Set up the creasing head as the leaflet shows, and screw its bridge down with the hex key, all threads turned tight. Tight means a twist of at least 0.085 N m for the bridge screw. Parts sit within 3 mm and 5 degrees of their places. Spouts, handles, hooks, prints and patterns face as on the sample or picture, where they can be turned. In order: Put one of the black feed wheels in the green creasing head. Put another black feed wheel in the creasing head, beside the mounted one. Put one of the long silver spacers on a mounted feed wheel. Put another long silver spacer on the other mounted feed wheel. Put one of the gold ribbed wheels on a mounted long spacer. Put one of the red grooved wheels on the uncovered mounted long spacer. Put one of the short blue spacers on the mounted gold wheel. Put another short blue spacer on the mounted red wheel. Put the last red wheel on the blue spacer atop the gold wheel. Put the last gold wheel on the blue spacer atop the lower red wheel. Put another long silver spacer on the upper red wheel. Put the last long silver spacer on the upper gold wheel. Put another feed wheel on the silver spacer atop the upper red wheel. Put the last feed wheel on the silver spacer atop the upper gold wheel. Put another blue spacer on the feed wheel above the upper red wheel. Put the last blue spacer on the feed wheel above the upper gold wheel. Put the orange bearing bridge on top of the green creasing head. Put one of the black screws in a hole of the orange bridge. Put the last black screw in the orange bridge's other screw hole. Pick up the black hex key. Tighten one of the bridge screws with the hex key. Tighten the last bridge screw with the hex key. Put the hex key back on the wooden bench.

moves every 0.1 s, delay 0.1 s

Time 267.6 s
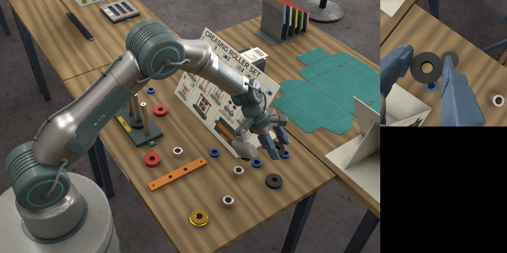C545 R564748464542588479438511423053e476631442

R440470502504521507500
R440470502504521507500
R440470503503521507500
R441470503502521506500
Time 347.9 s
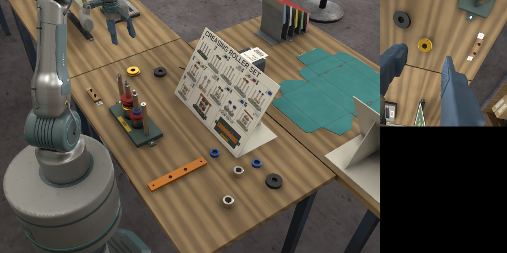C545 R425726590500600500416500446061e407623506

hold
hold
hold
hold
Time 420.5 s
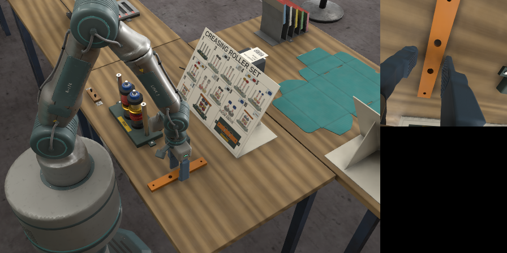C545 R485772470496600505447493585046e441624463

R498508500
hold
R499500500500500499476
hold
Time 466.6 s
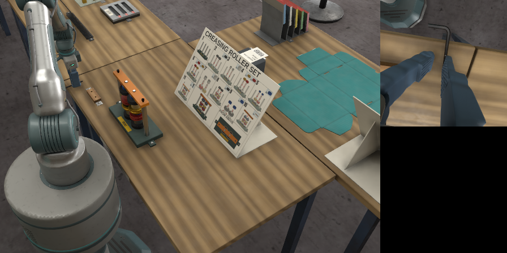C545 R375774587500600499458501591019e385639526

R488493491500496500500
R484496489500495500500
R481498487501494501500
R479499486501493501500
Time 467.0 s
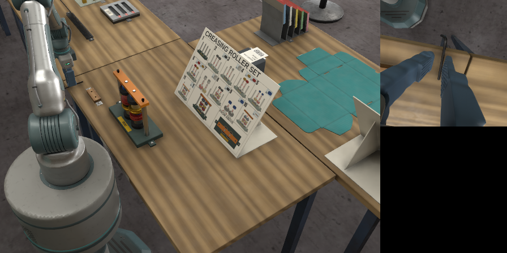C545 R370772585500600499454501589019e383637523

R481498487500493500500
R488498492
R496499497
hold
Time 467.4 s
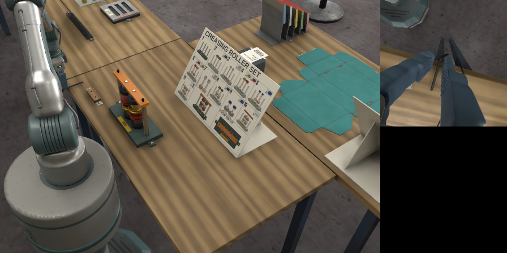C545 R363771580500600500446500584019e380636520

hold
hold
hold
hold
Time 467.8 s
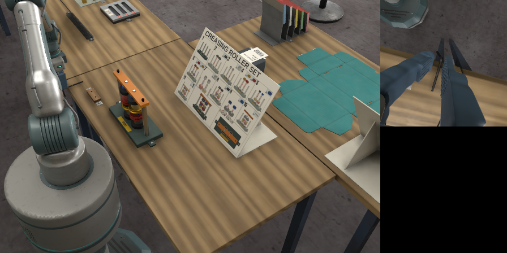C545 R363772580500600500446500584019e380636520

R500505499
R500511499
R500515499
R500515498
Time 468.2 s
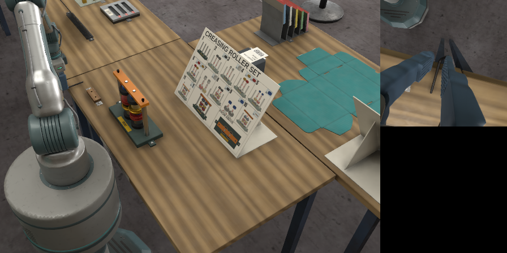C545 R363774580500600499446501584019e379637522

R500513498
R500509499
R500505499
R500502499
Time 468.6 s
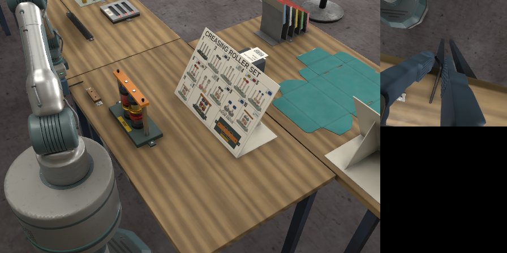C545 R363780580500600499446501584019e378640525

hold
hold
R500499499500499500481
hold
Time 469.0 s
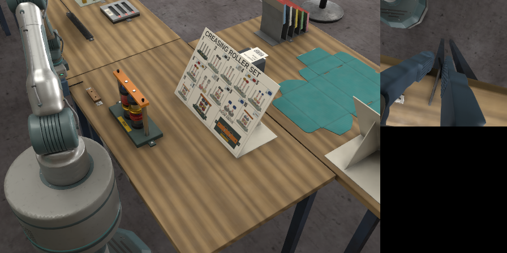C545 R363781580500600499446500584019e378641526

hold
hold
hold
hold
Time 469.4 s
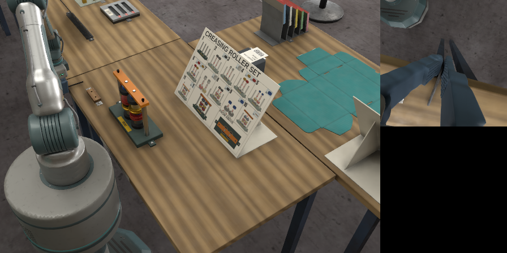C545 R363781580500600499445501584004e378641526

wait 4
R500498499
hold
hold
hold
R500473499
R502448497501499500500
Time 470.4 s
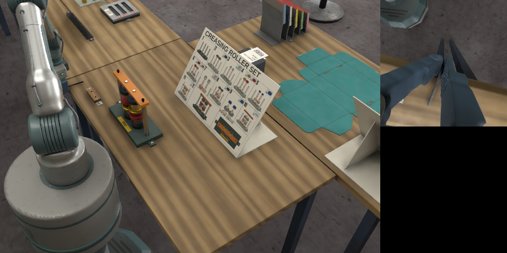C545 R363780580500600499445501584004e378641526

R510443490501493500500
R520455483500485500500
R532467474499476500500
R541474467499469500500
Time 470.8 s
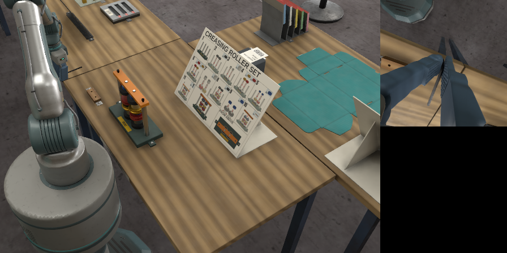C545 R369759576500600501433499574004e384629512

R545478463499466500500
R546479462499465500500
R546479462499464500500
R546479462499465499500
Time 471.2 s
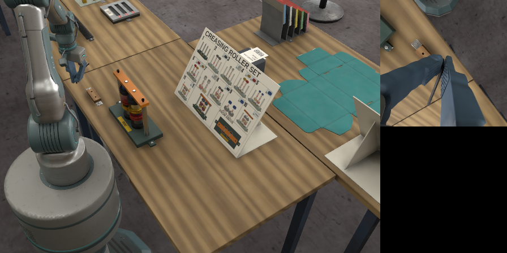C545 R388750560499600500405499531004e393620495

R546479462500465499500
R546479462500465500500
R546479462499465499500
R546479462499465499500
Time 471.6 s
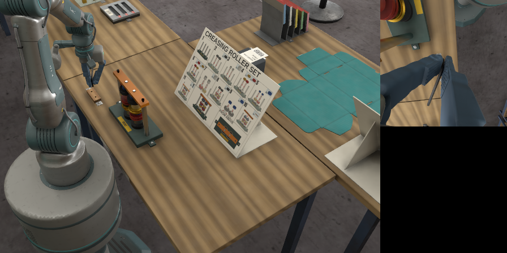C545 R408741544498600501402498479004e399615476

R546479463500465499500
R546479463500465499500
R546479462499465499500
R546479462499465499500
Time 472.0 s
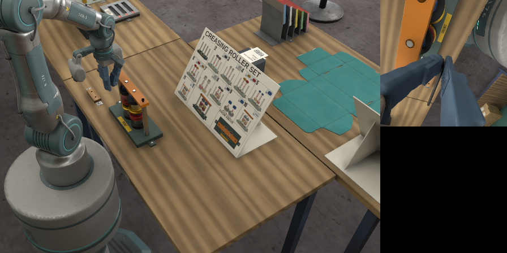C545 R428732529498600501426499433004e397614460

R546479463500465499500
R545480464500464499500
R539483468500464499500
R531486475499467499500
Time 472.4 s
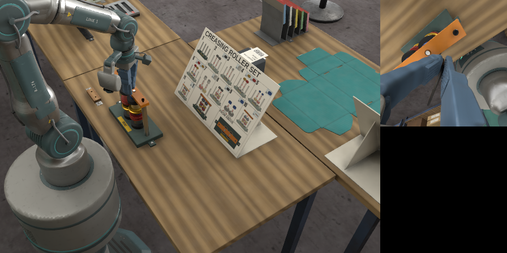C545 R447724513498600501471501404004e391614453

R517491486499480498500
R506496495
hold
R499499500500500500500
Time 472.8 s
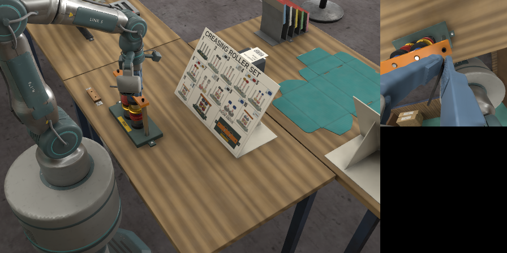C545 R453721508499600500495500400004e390614454

hold
hold
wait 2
R499500499
hold
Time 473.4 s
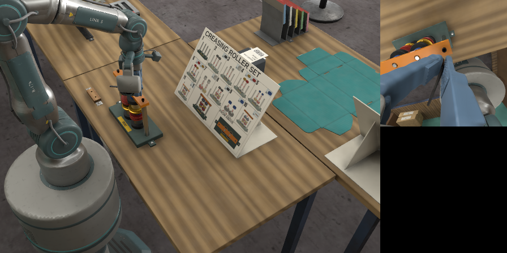C545 R453721508499600500495500400004e390614454

hold
R499499500
hold
hold
R503501499500493499500
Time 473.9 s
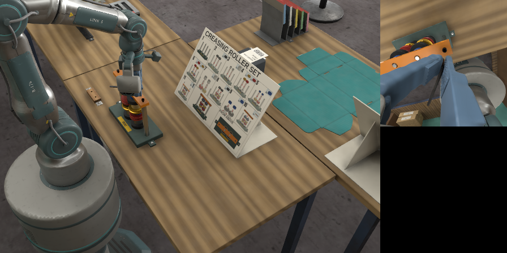C545 R453722509499600500495500400004e390614454

R506503499500487499500
R508505499500485499500
R508504499500486499500
R504503499500491500500
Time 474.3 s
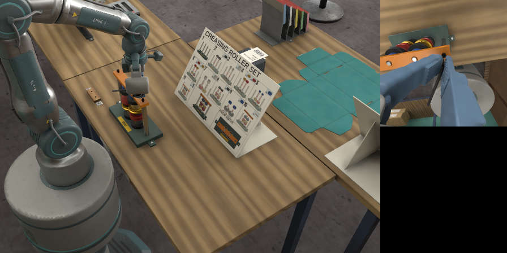C545 R456724509500600500513500401004e392614455

R500503499
R499504499
R499504499
hold
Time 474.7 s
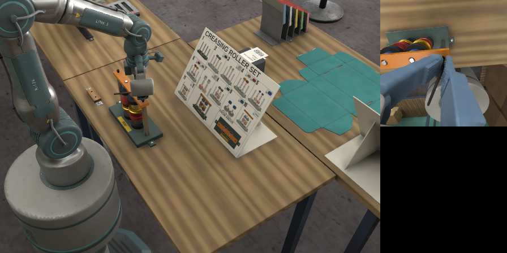C545 R457725508500600500518500402004e393614457

R500501500
hold
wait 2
R499501500501507499500
R499501500501518499500
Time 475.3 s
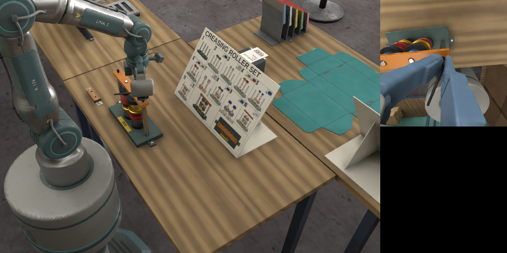C545 R457726508500600500518499402004e394614457

R498500500500535500500
R498499501499550500500
R499499501500557500500
R499499501500558500500
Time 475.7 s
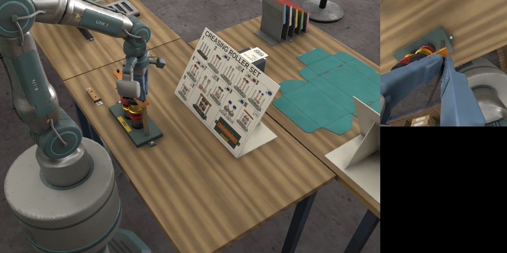C545 R456726509501600499470500405004e394614457

R499499501500558500500
R500499501500558500500
R500499501500558500500
R500499500500558500500
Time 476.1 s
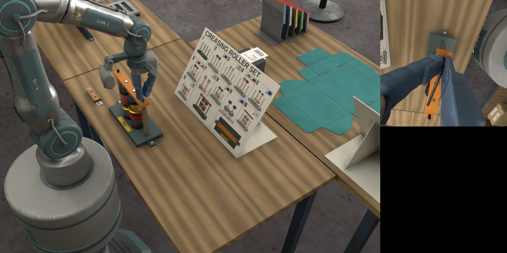C545 R456726510500600499407500462004e394614458

R501499500500558499500
R501499500500558499500
R501499499500558500500
R501499499500558500500
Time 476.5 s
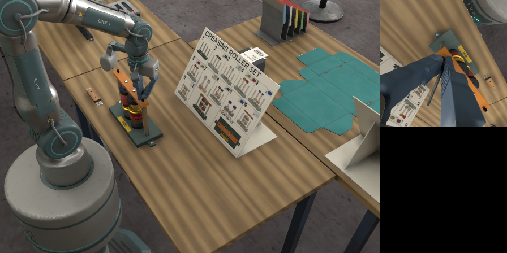C545 R457726510500600499412500547004e395614458

R501499499500558499500
R500499498499558499500
R500499498500559499500
R500499498500559500500
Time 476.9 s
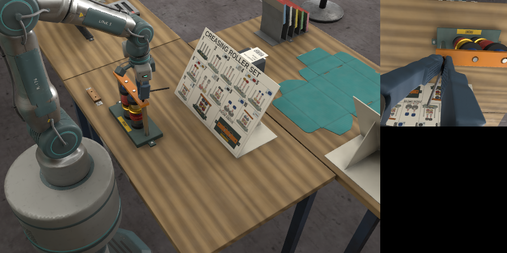C545 R458726510500600500479500598004e395614458

R500499497500558500500
R499499497499558500500
R499499497499558499500
R498499497499558499500
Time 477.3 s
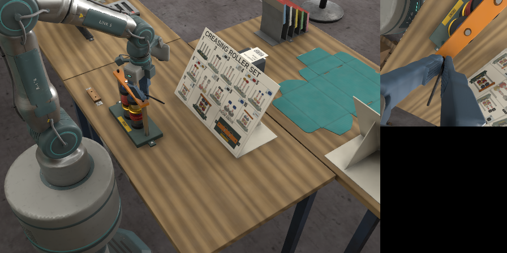C545 R458726509499600501563500578004e395614458

R498499498499558500500
R498499498499558500500
R498499498500558500500
R498499499500555500500
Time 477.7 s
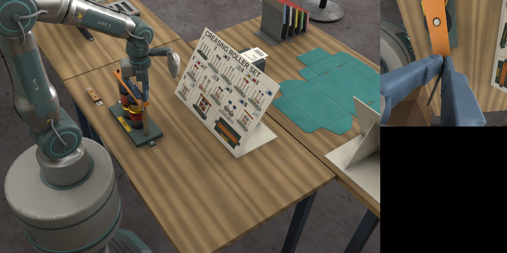C545 R458726508500600500600500502004e394614458

R498499499499541500500
R498499499499524500500
R499498499499511500500
R499496499
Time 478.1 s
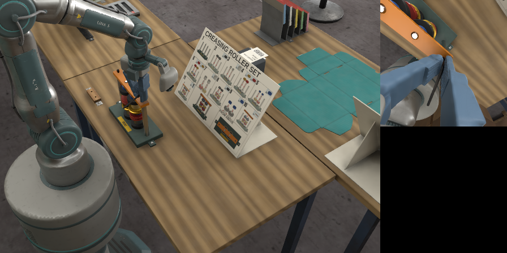C545 R457726508500600500583500444004e394614457

R499493499500500500500
R499492499501498500500
R500494500501491500500
R500497500500480500500
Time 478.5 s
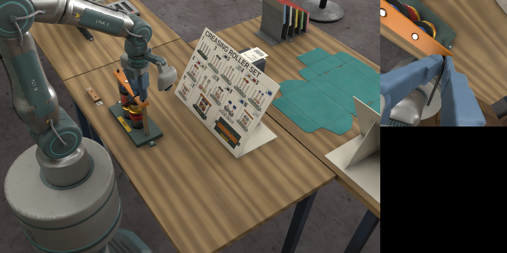C545 R457724508500600500582500442004e393614456

R500499500500464500500
R500499500500452500500
R501499500501447500500
R501499501501446500500
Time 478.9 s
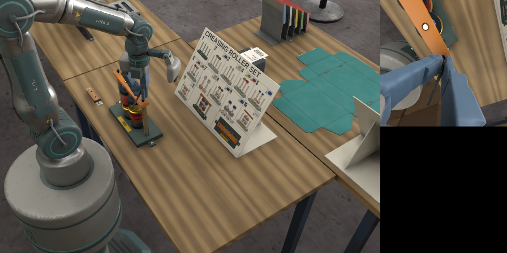C545 R458724508500600500599500488004e393614457

R500499501501445500500
R499499501500445500500
R499499501500445501500
R499499501501445501500
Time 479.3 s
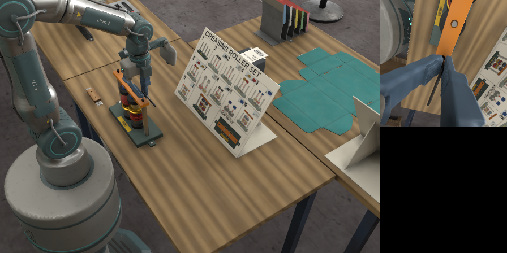C545 R458724509500600500576500565004e394614457

R499499501501445501500
R498499500501445500500
R498499500501445500500
R498499500500446500500
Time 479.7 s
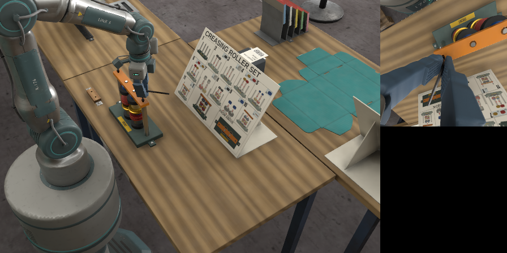C545 R458724510499600500504500600004e394614457

R498499500500446500500
R498499500500445501500
R498499499500445501500
R498499499501445500500
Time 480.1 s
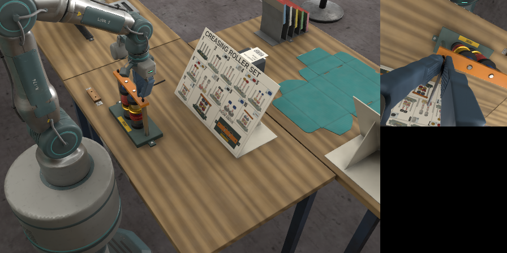C545 R457724510499600500429500571004e394614457

R498499499501445500500
R498498498500445500500
R498499498500445500500
R498499498500445500500
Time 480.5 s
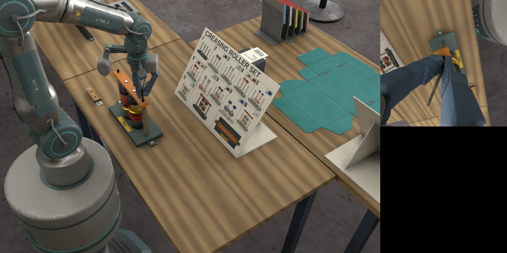C545 R457724510500600500400500496004e394614457

R499499498500445500500
R499499498500445501500
R499500497500445501500
R500501497501447500500
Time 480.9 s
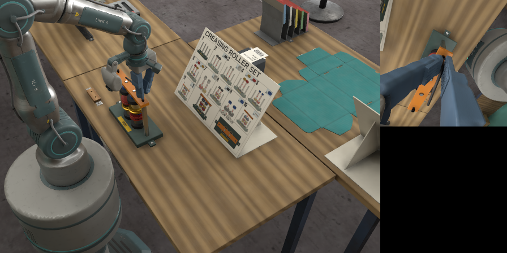C545 R456724509500600499436500423004e393614456

R500501498501458500500
R499501499500472500500
R499503499500486499500
R499505499
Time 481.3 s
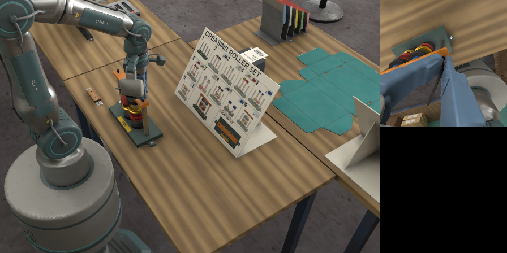C545 R457725509500600500493500400004e393614457

R499503499500499500500
hold
hold
hold
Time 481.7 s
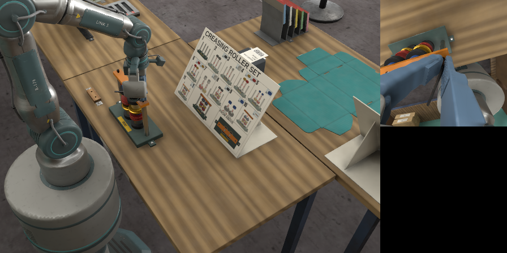C545 R457727509500600500498500400004e394614457

R499499500500508500500
R499499500500518500500
R499499500500534500500
R499499501500548500500
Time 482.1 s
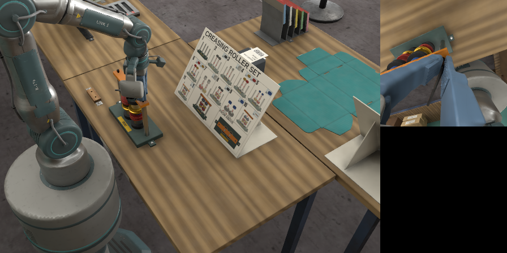C545 R456727509500600500485500401004e394614457

R499499501500554500500
R499499501500555500500
R500499501500556499500
R500499501500556500500
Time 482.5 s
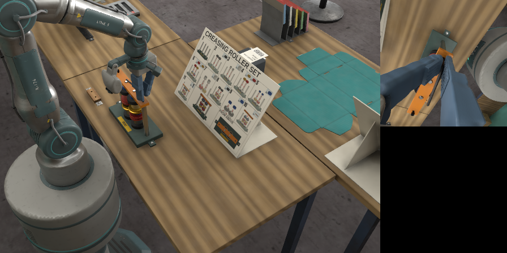C545 R456727509500600500420500439004e394614457

R500499501500556500500
R501499500500556500500
R501499500500556500500
R501499500500556500500
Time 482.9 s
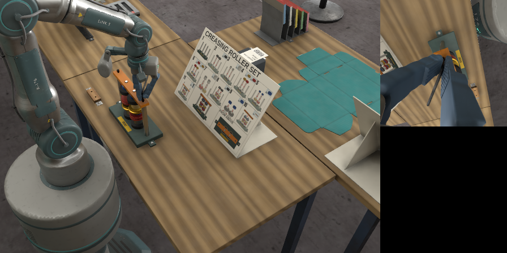C545 R457727510500600500402500519004e395614458

R501499499499555499500
R501499499499555499500
R501499499500556499500
R501499498500556499500
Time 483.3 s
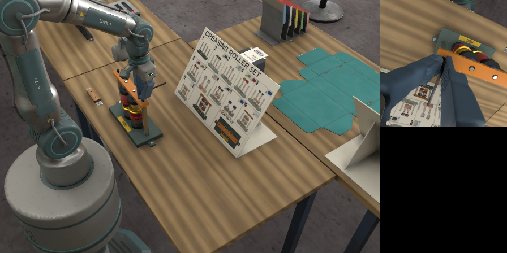C545 R458727510499600499448500586004e396614459

R500499498500556499500
R500499498500556499500
R500499498500556500500
R499499498500556500500
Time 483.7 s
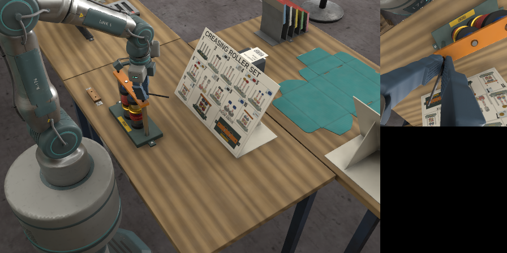C545 R458727510500600500530500595004e395614458

R499499498499556499500
R499499498499556499500
R498500498500556500500
R498500498500556500500
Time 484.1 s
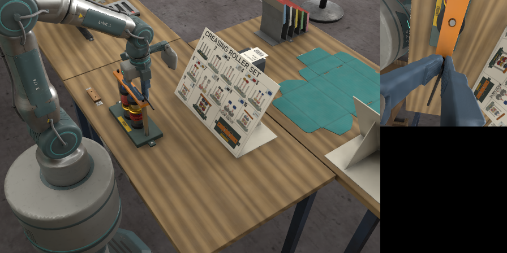C545 R458727509500600500591500541004e395614458

R498500498499556500500
R498500499499553500500
R498499499499539500500
R498499499500523499500
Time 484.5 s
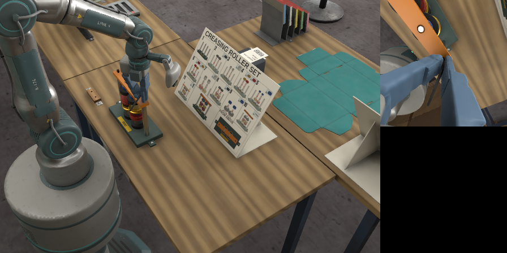C545 R458727508500600500592500460004e394614458

R499499499500511499500
R499497500500503500500
R499494500
R499491499500498500500
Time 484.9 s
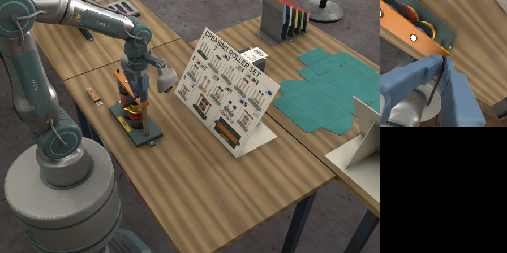C545 R457727508501600500581500441004e394614457

R499493499501491500500
R500497499500480500500
R501500500500465500500
R501500501500452501500
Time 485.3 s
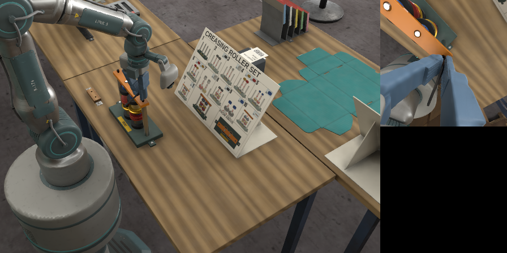C545 R457724508501600500589500454004e393614456

R500499500501446501500
R500499500501445500500
R500499500501446500500
R500499501501446500500
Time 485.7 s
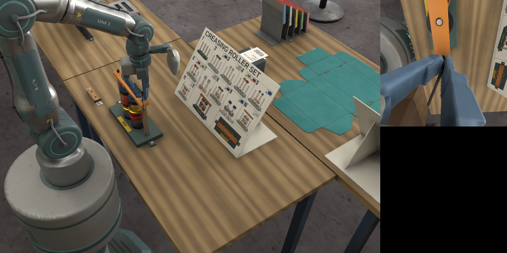C545 R458725509500600500596500529004e394614457

R500498502501445500500
R499498501500445500500
R498499501500445500500
R498499501501445501500
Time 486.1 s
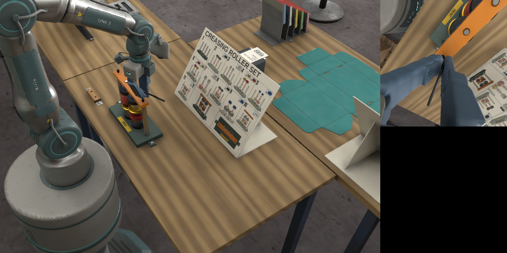C545 R458724509500600500544500590004e394614457

R498499500501445501500
R498499500500445500500
R498499500500445500500
R498499500500445501500
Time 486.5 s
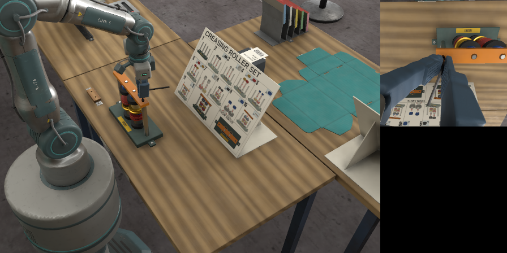C545 R458724510500600500463500593004e394614458

R498499499501446501500
R498499499501446500500
R498499498500445500500
R498499498500445500500
